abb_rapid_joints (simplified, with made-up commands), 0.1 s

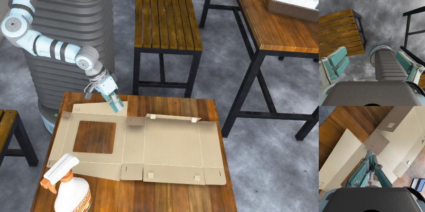R joints -3 61 87 62 -60 -57, 396 -507 803, 44 -1 -90, 73 -58 36, 0. L joints 70 0 45 0 -115 0, 553 211 959, 0 0 -100, 0 -100 0, 120. Torso joints 318. Camera 582 -1193 1610, -3 67 -74, 98 15 10
T_ROB_R: MoveAbsJ [-3.1,61.1,87.2,61.5,-59.7,-56.6], v10, fine, tool0;
T_ROB_R: g_MoveTo 0.0;
T_ROB_L: MoveAbsJ [70.3,0.0,44.8,-0.1,-115.1,0.0], v10, fine, tool0;
T_ROB_L: g_MoveTo 120.0;
Set_torso [318.1];

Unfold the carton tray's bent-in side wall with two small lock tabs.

T_ROB_R: MoveAbsJ [11.4,53.7,74.9,60.3,-63.2,-59.6], v600, fine, tool0;
T_ROB_L: MoveAbsJ [70.3,0.0,44.6,0.0,-115.0,0.0], v10, fine, tool0;
